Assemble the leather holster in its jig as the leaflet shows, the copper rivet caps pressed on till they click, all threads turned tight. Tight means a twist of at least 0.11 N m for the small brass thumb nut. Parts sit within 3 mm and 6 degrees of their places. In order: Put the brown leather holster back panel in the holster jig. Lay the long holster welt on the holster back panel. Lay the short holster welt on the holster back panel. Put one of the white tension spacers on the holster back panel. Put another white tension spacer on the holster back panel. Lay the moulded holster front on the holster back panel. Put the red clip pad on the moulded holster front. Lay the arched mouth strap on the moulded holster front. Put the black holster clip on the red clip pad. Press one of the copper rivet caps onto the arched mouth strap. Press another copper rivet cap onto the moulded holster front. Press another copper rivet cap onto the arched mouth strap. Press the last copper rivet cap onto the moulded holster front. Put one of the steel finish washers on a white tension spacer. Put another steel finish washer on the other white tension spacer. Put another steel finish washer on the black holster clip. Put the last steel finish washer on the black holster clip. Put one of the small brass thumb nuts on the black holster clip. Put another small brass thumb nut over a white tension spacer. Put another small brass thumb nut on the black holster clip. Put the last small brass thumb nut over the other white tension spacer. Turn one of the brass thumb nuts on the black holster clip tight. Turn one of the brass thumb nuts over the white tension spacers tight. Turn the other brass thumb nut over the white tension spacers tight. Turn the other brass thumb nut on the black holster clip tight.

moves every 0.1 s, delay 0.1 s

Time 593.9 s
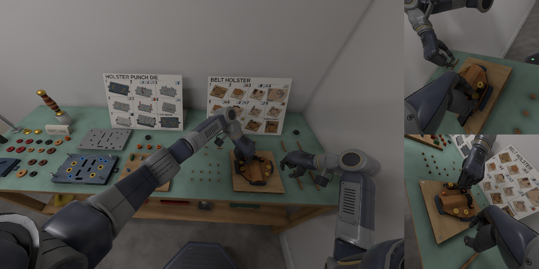C548 R586647328499600500443500582011t515528624i515565625m507543574r490540566l478539559e585632244 L543652344500600500413500548004t514466624i515437625m507455563r490458556l478459551e467603308 E503548

L498500499501455500500
L499500499500451499500
L499499499500449499500t500498500i500502500m500501511r500502510l501502508
L500499499500449500500t501491498i501508498m500501509r500501508l501501506
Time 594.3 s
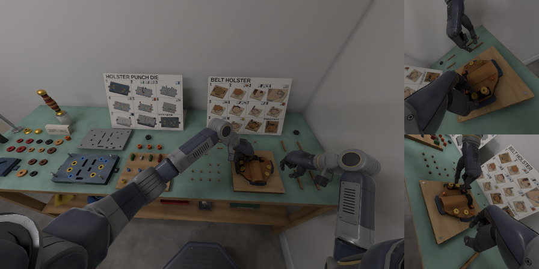C548 R587647329500600500443500582011t515528624i515565625m507543574r490540566l478539559e586632244 L543652344500600499402500481006t515467624i515436625m507455563r490458557l478459552e457617300 E503548

L500499499501465500500t501484495i502515495m500500503r500500503l501500502
L500499499501504500500t502483494i502515495m500500497r500500497
L500499499501537500500t504483494r500500497l501499498
L500499499500550500500m500500497r500500497l501499498
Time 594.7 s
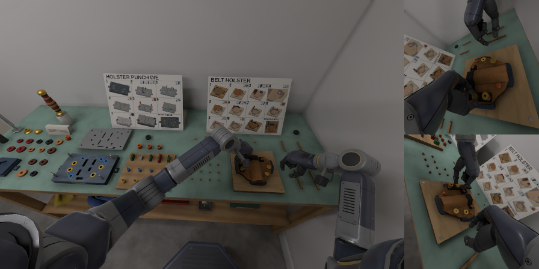C548 R587647329499600500443500582011t515528624i515565625m507543574r490540566l478539559e586632245 L542652345499600500408499460002t514465623i516439624m507456568r490460561l479460556e455622295 E503548

L500499499500551500500t501490497i501508498
L500499498500549499500t498497499i501504499m500500501r500500501l500501500
L500499498500546499500t496501500i500500499l500501501
L499499497500524500500t498503500i500499500
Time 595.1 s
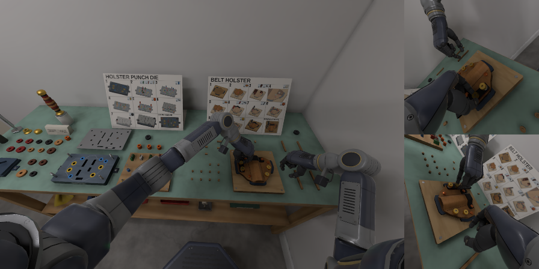C548 R587647329500600500443500582011t515528624i515565625m507543574r490540566l478539559e586632244 L543652345500600500406500534002t516464623i515438625m507456567r490460560l479460555e461610305 E503548

L498499497500488500500l500500501
L497499499500464500500
L497499499500453499500
L499499499500450499500t500502501i500498501m499500506r500500505l500501504e485532473
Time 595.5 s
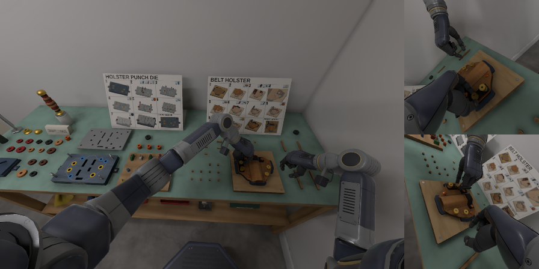C548 R587647329499600500443500582011t515528624i515565625m507543574r490540566l478539559e586632244 L542652344499600500401499511006t515467624i515436625m507456568r490459561l479460556e460612304 E503548

L500499499500449500500t501496499i501505499m499500505r500500504l500501503
L501499499500451500500t502488497i502512497m500500501r500499500l501500500
L500499499501481500500t502482494i502518494m500500497r500500497l501499497
L500499499501523500500i502514495r500500497
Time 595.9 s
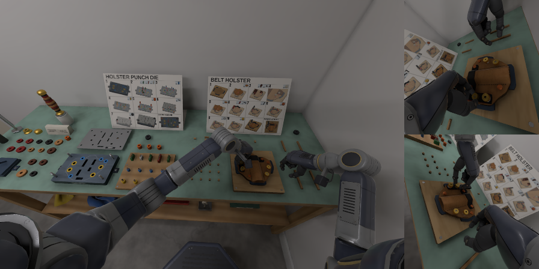C548 R587647329499600500443500582011t515528624i515565625m507543574r490540566l478539559e586632245 L543652344500600500417500444003t514466624i516440625m506457572r490459564l479461558e456623294 E503548

L500499499500546500500i502514495m500500497r500500497l500500498
L500499499500552500500t502487496i502511496m500500497r500500497l500500498
L499499499500551500500t500487496m500500497l500499498
L499499499500547500500t498489497i502510497m500500497r500500497l500499498
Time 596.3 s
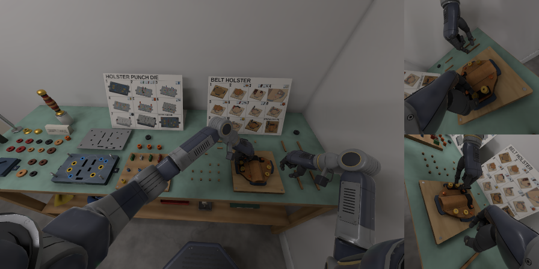C548 R587647329500600500443500582011t515528624i515565625m507543574r490540566l478539559e586632244 L543652345499600500400499508002t519465624i515439625m506457568r490459560l479460554e458616301 E503548

L499499498500541499500t495492498i501509498m500500497l500499498
L499499496499525499500t497496499i501507498m500500497r500499498l500499498
L498499496499509500500m500499498
L497499496i501506498m500499498r499499499l500499499
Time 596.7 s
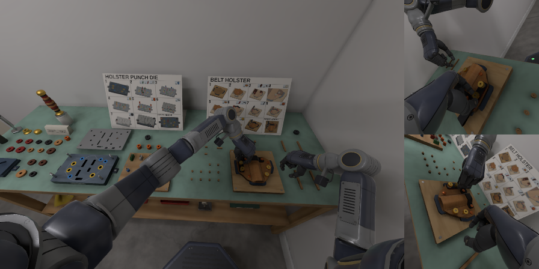C548 R586647328499600500443500582011t515528624i515565625m507543574r490540566l478539559e585632244 L543652345500600500415500553001t515464624i515439625m506456564r491459557l478459552e468603307 E503548

Lt499497499i501505499m500499499r499499499
Lt499498499i501504499m500500501r499499500
Li501503499m500500501l500500501
L497500497501499500500t500499500i500502500l500501500
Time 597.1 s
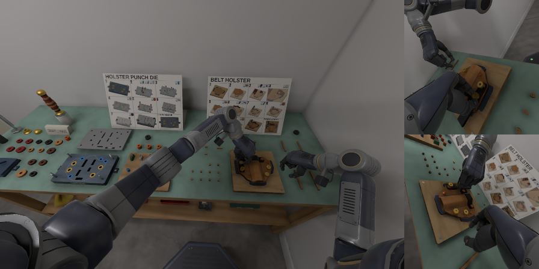C548 R587647328499600500443500582011t515528624i515565625m507543574r490540566l478539559e585632244 L543652344500600499416501554004t514465624i515438625m507456564r490458557l478458551e468602308 E503548

L497500498501495500500t501500500i500500499m500500499r500501500l501500500
L498500499500480501500t502501500i500499500l500500499
L498500500500463501500t501502500i500498500
L498500499500454500500
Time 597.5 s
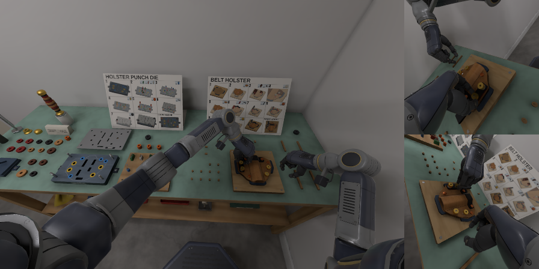C548 R587647329499600500443500582011t515528624i515565625m507543574r490540566l478539559e585632244 L542652344499600500406499534006t515467624i515436625m507456563r490459557l478458551e464607307 E503548

L499499499500451499500t500501500
L500499499501450500500t500499500i500502500m500501511r500501509l501503509
L500499499501449500500t501493498i501508498m500501510r500501508l501502507
L501499499500468499500t500499500i500502499m500500509r500500507l501501507
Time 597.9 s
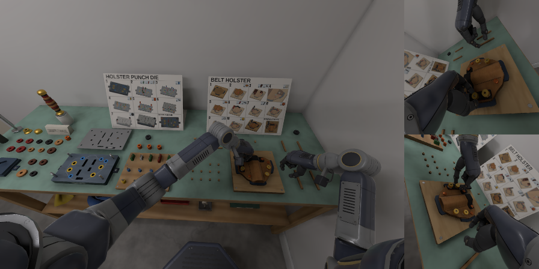C548 R587647329499600500443500582011t515528624i515565625m507543574r490540566l478539559e586632245 L543652345499600500408499461005t515467624i515436625m507457569r490460562l478461556e456620297 E503548

L500499499500509500500t501493498i501507498m500499502r500500501l501500501
L500499499500539501500t503486495i502512496m500500497r500500497l501499498
L499499499500550500500t503483494i503516494r500500497l501500497
L499499499500551499500t501489497i502511497m500500499r500500499l500500499
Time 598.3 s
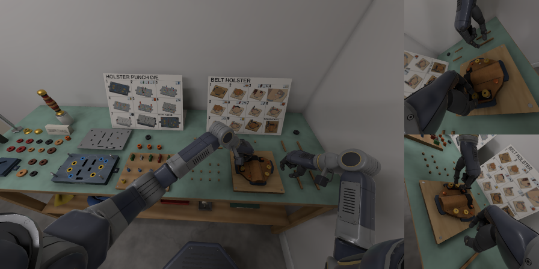C548 R587647329500600500443500582011t515528624i515565625m507543574r490540566l478539559e586631245 L543652345499600500402499480002t516465623i516439624m507456571r490460563l479460557e456620297 E503548

L500499499500548500500t498498499i500503499m500500502r500500502l500500501
L499499498500545500500t497502500i500499500l500500502
L499499496500521499500t499504501i500498500m500500502
L498499497500485500500
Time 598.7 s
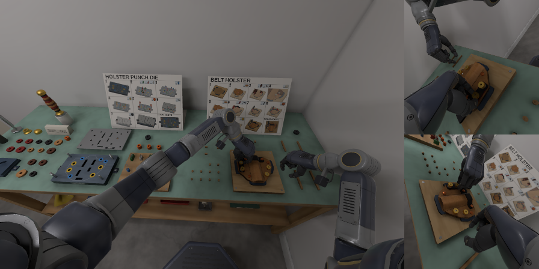C548 R587647328499600500443500582011t515528624i515565625m507543574r490540566l478539559e585632244 L543652345500600500411500546004t515466623i515437625m507457572r490460564l479460558e465606307 E503548

L497500499500462500500t500501500
L498499499500453499500
L499499499500450500500t501500500i500498500m499500501r500500501l500500501e487531473
L500499499500448500500t501495499i500503499m499500500
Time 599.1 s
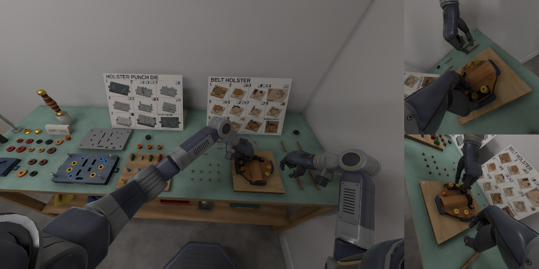C548 R587647329500600500443500582011t515528624i515565625m507543574r490540566l478539559e586632244 L543652344500600500400500490006t514468624i516436625m507457573r490460565l479461558e457616301 E503548

L500499499501452500500t501489497i501510497m500500497r500500498l500500498
L500499499501488500500t502483495i502516496r500500497l501500497
L500499499500529500500i502513496m500500497r500500497
L500499499500548500500t504484495m500500497r500500497l501499498
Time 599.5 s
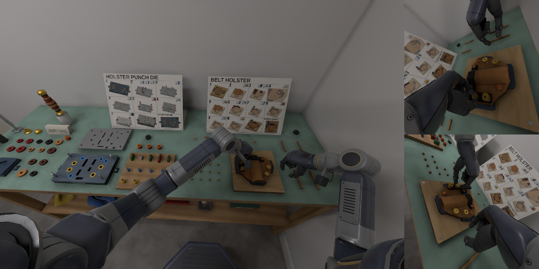C548 R587647329499600500443500582011t515528624i515565625m507543574r490540566l478539559e586632245 L542652345500600500411500455002t514465623i516440624m507457571r490460563l479461557e456623293 E503548

L500500498500552500500t502484495i503514495m500500497r500500497l501499498
L500500497500550500500t499485495i502514496m500500497l500500498
L500500497500547500500t496486495i502514495m500500497r500499497l500500498
L500499498500539499500t496488496i502513496m500500497l500500498
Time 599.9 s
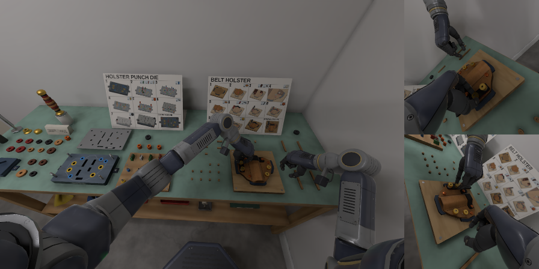C548 R587647329500600500443500582011t515528624i515565625m507543574r490540566l478539559e586631244 L543652345499600500404499528001t518464624i515438625m507456567r490460560l479460554e460612303 E503548

L499499497499522499500t498491497i502511496m500500497r500499497l500499498
Lt499493497i502508497r500499498l500499498
Lt499494498i501507498m500499498
L497499496r500499499l500499499
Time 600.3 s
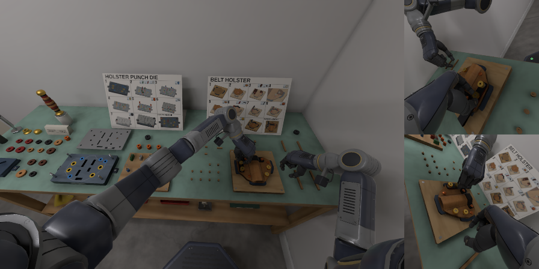C548 R586647328499600500443500582011t515528624i515565625m507543574r490540566l478539559e585632244 L543652345501600500416501554001t516464623i516439624m507456564r490458557l478459552e468603307 E503548

Lt499495499i501505499
L497500497500499501500t500499500i500502500m500501501
L497500497500493501500t501501500i500499500r500501501l500501501
L497500498500476501500t501502499i500499499
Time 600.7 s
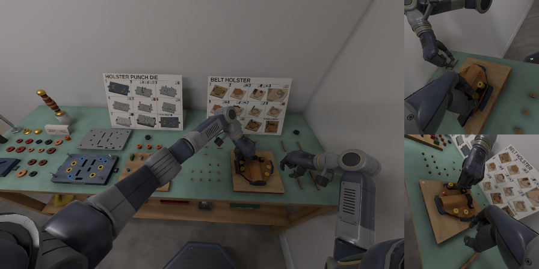C548 R586647328499600500443500582011t515528624i515565625m507543574r490540566l478539559e585632244 L543652344500600500415500552003t515465624i515437625m507456563r490458556l478458551e468603308 E503548

L498500499500461500500
L498499499501453500500
L499499499501450500500t500503501i500498501m500500505r500501504l501501504
L500499499501449500500t500502501m499500510r500501509l501502508
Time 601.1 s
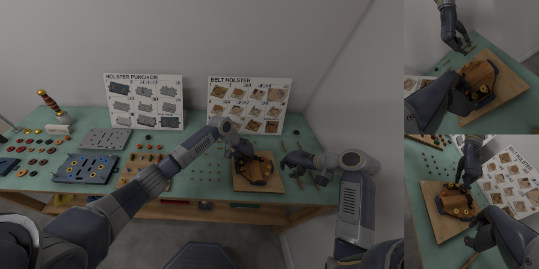C548 R587647329500600500443500582011t515528624i515565625m507543574r490540566l478539559e586632244 L543652344499600500400499495006t515467623i515436624m507457564r490459557l478459552e459615301 E503548

L500499499500449500500t501494499i501506499m500500508r500500506l501501505
L500498499501476499500t501485496i502514496m500499501r500499500l501500500
L499499499501518499500t500500501i500501500m500499502r500500502l500500501
L499500500500544500500t502494498i500503499m500500501r500500501l500500501
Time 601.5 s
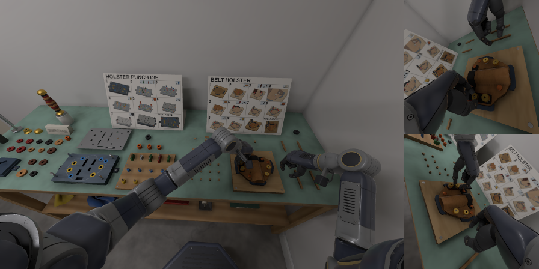C548 R587647329499600500443500582011t515528624i515565625m507543574r490540566l478539559e586632245 L543652344500600500413500451003t514466624i516439624m507456571r490459563l479461557e456623294 E503548

L499499500500552500500t502488496i502511496m500500498r500500498l500499499
L499499500500551500500t500493498i501507498m500500498r500500498l500500498
L499499500500547499500t498501500i500501500m500500499l500500499
L499498499500540499500t497503500i500498500m500500501r500500501
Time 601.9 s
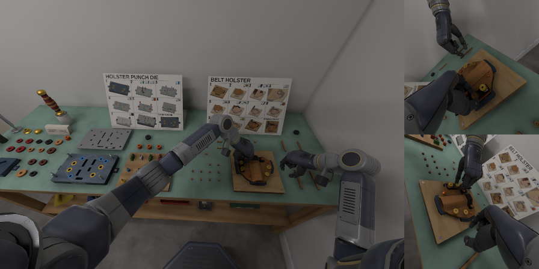C548 R587647329500600500443500582011t515528624i515565625m507543574r490540566l478539559e586631244 L543652345499600500403499524003t517465623i516438624m507456571r490460563l479460557e460613303 E503548

L499498497500510500500t499503501l500500501
L498499498500476500500
L497500499500459500500i500501500
L498499499500453500500t500502500
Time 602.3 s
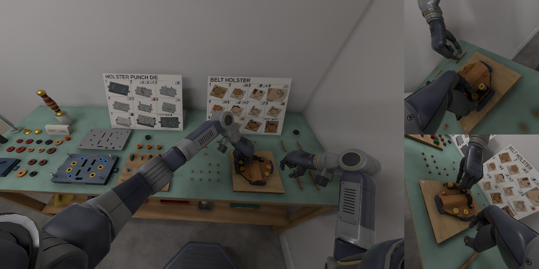C548 R586647329499600500443500582011t515528624i515565625m507543574r490540566l478539559e585632244 L542652344499600500402499522007t515468624i516436624m507456572r490460564l478461558e462610305 E503548

L500499499501451500500t500498500i499498501m500500502r500500502l501500502
L500499499501451500500t501493498i500503499m500500501r500500501l501500501
L500499499500457499500t501486496i501510497m500500498r500500498l500500498e499512485
L500499499500492499500t502482494i503516495m500500497l500500497
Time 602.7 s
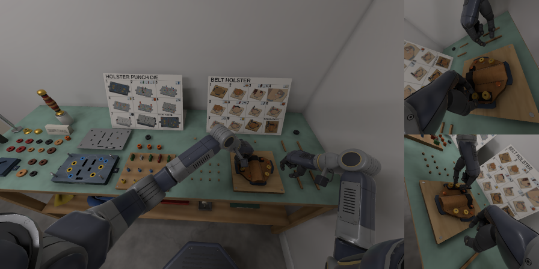C548 R587647329499600500443500582011t515528624i515565625m507543574r490540566l478539559e586632245 L542652345499600500413499451004t514466624i515437624m507456573r490460565l479461559e455622295 E503548

L500499498500531500500i502513496m500500497r500500497
L500499499500548500500m500500497r500500497l501499498
L500499498500551500500m500500497l501499498
L500499497500550500500m500500497r499500497l500499498
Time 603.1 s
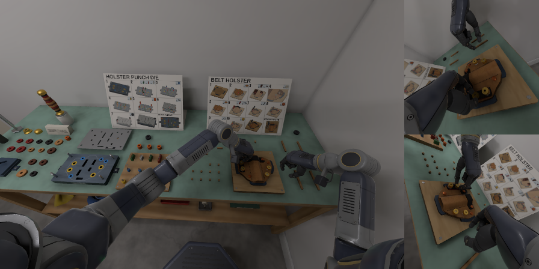C548 R587647329500600500443500582011t515528624i515565625m507543574r490540566l478539559e586632244 L543652345499600500400499492001t517463623i515438624m507456569r491460561l479460555e455618299 E503548

L500499497500547500500t498485495i502514495m500500497l500500498
L500499497499539499500t497486495m500500497r500499497l500500498
L499499497499522499500t498488496i502512496m500500497r500499498l500499498
Li502512496m500499498
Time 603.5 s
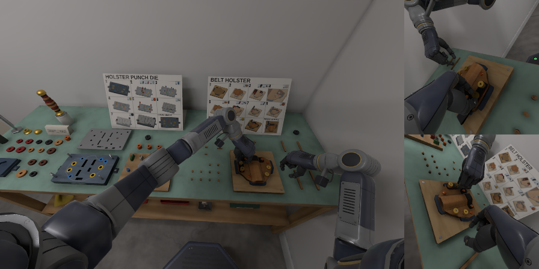C548 R587647328499600500443500582011t515528624i515565625m507543574r490540566l478539559e585632244 L543652345500600500414500552000t515462623i516439624m507456565r490459558l479460553e466603308 E503548

Li502511496r500499499l500499499
Lt499489496
L498499496t499490497i502510497r500499499
Lt499493498i501507498
L498499496500499500500t500498500i500502500
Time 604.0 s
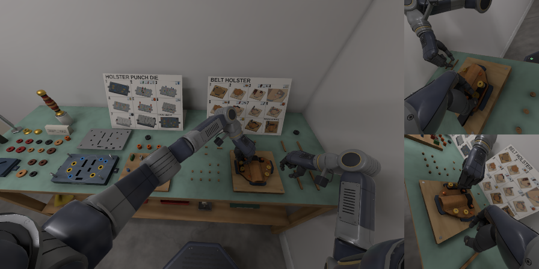C548 R587647328499600500443500582011t515528624i515565625m507543574r490540566l478539559e585632244 L543652345500600500416500554001t515463624i516438624m507455563r490458556l478458551e468602308 E503548

L497500497500492501500t500501500i500499500r500501501
L497500498500476501500t501501500i500498500
L497500498500461501500
L498500498500454500500
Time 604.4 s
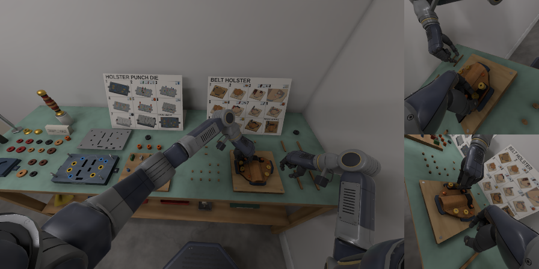C548 R587647328499600500443500582011t515528624i515565625m507543574r490540566l478539559e585632244 L542652344499600500405499532005t514466624i515436625m507455563r490459557l478458551e463607307 E503548

L499499499501451499500t501500500i500498501m500501503r500500502l500501502
L500499500501450499500i500502501m499501511r500501509l501503508
L500499499501450500500
L500498499501469499500t500496499i500503499
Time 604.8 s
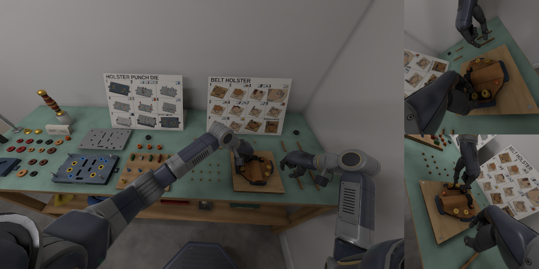C548 R587647329499600500443500582011t515528624i515565625m507543574r490540566l478539559e586632244 L543653344499600499408499460005t515467624i515435626m506457570r490460563l479461557e455620298 E503548

L499498500501508499500t501501500i500504499m500500502
L499499501500538500500i500505499
L499499501500548500500t502500500
L498499500500549499500t501504500i500498500
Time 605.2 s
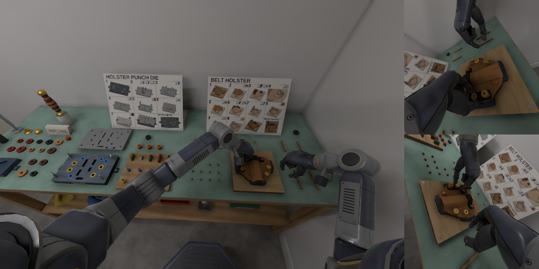C548 R587647329500600500443500582011t515528624i515565625m507543574r490540566l478539559e586632245 L543653344499600500402499480006t515468624i515438625m506457574r490460566l479461559e455619298 E503548

L499499499500547499500
L499499499500545500500t500503500i500497500
L499498499500524499500
L499498499500488499500
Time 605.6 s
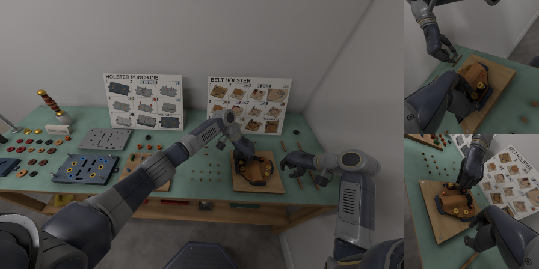C548 R587647329499600500443500582011t515528624i515565625m507543574r490540566l478539559e585632244 L543652344499600500411500545011t515472624i515435625m506457574r490460566l479461559e464606307 E503548

L497500499501464500500e471527488
L497499498501454500500
L499499498500450499500t500496500i500503500e486533473
L501499499500449499500t500495499i500504499
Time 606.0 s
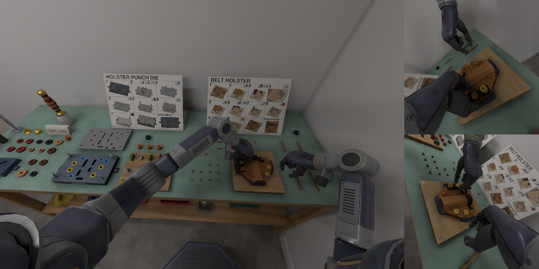C548 R587647329500600500443500582011t515528624i515565625m507543574r490540566l478539559e586632244 L543652344499600500400499492011t515472624i515435625m506457574r490460566l479461559e456614303 E503548

L501499500500451500500t500497500i500502500
L500499499500480500500t500496499i500504499
L499499499501521500500t501489497i501510497m500500497r500500498l500499498
L499500500501544501500t502482494i503516494r500500497l501500497
